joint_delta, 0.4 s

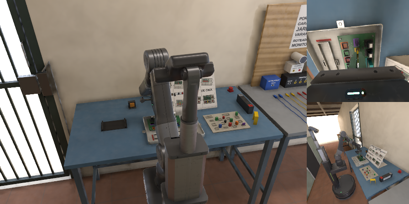R joints -8 34 97 0 49 97, 502 -8 879, 0 0 -100, 100 0 0, 4. Torso joints 410. Base. Camera -720 185 1771, 84 -12 -53, -16 -99 -3

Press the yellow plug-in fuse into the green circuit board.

R502501500500499498496 B500500500
